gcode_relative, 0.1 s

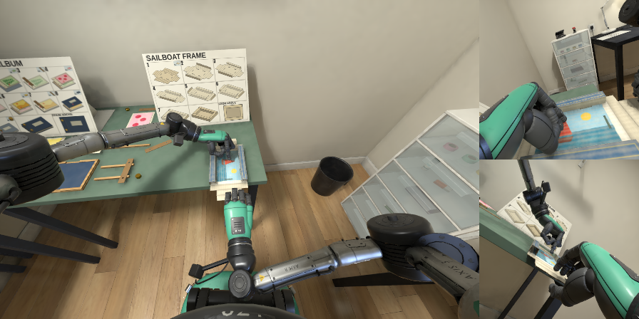R 376 31 8, 73 8 -67, 67 6 74, 23, tips 15 28 124, 21 66 125, 4 66 125, -13 67 122, -28 69 110. L 544 47 29, -24 -43 -87, -31 88 -35, 0, tips 21 -44 80, 18 -45 124, 6 -44 74, -10 -40 66, -22 -39 60. Base. Head 1 41. Camera 156 1 490, 63 1 -77, 1 -100 0

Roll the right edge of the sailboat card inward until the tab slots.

T1 G91 G1 X6.4 Y0.7 Z-0.6 A0.0 B0.0 C0.3 S23.6
T2 G91 G1 X-0.2 Y0.0 Z-3.9 A0.0 B0.0 C-0.2 S0.0
